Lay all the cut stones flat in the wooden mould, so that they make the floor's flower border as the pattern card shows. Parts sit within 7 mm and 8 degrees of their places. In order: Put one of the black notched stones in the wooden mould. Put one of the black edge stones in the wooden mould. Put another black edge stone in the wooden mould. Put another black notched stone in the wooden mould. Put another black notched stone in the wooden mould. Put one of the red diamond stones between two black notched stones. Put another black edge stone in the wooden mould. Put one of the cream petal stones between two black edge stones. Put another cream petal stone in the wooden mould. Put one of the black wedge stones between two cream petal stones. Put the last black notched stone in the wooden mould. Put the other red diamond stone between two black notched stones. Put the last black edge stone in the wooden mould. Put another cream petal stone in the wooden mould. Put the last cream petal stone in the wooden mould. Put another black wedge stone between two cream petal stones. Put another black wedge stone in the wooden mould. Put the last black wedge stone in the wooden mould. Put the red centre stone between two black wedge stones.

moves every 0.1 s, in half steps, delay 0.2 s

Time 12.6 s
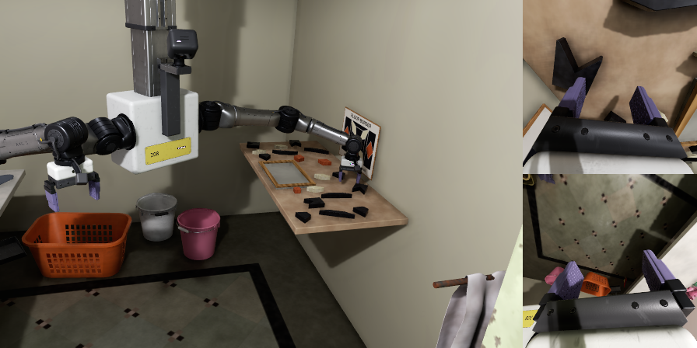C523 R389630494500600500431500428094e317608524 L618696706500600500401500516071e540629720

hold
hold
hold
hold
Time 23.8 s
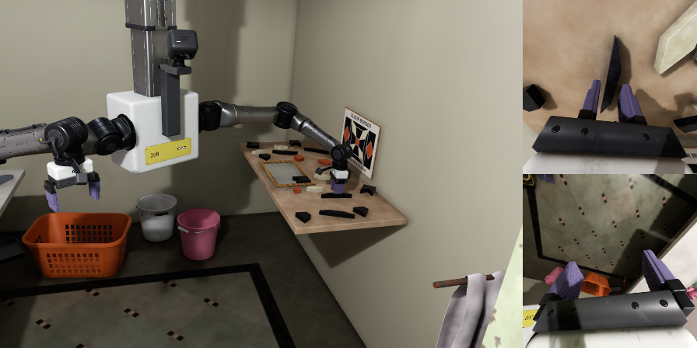C523 R389630494500600500431500428094e317608524 L598698678500600500487500599030e538626726

L501518502
L501510502500500500478
L500502500
hold
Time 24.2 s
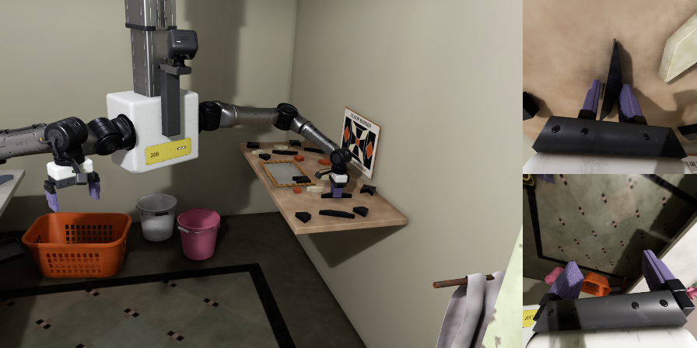C523 R389630494500600500431500428094e317608524 L598702679500600500487500599030e538627725

hold
hold
hold
L500484500
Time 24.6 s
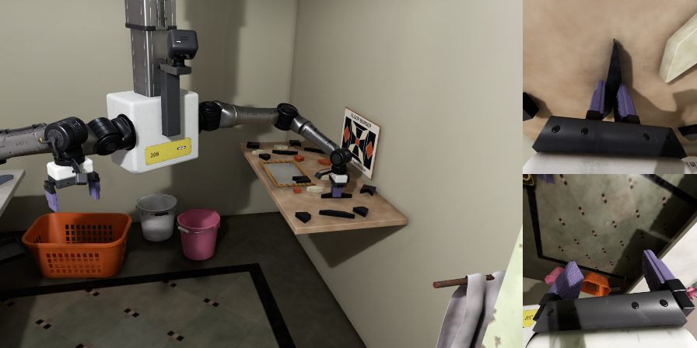C523 R389630494500600500431500428094e317608524 L598702678500600500487500599017e538627725

L498468501500498500500
L497454508499488498500
L491450519500476500500
L480456535498466501500
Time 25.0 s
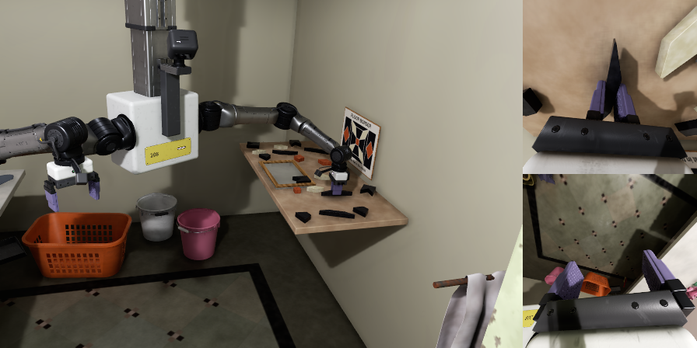C523 R389630494500600500431500428094e317608524 L598697679500600500484500599017e537625728

L471470549498460501500
L466484558500458500500
L466494558501460502500
L466500558501460502500
